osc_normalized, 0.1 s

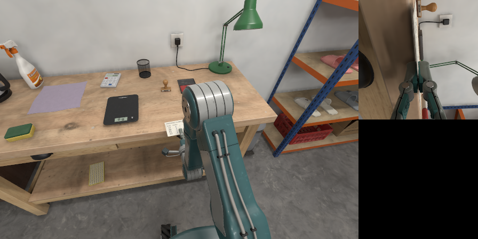R 524 91 883, 99 12 1, 0 -1 100, 0. Base. Head -6 46. Camera 22 147 1484, 69 -7 -72, -10 -100 0

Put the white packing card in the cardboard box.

[-0.014, -0.002, 0.127, 0.000, 0.000, 0.000, 0.99, 0.000, 0.000, 0.000, 0.000, 0.000]
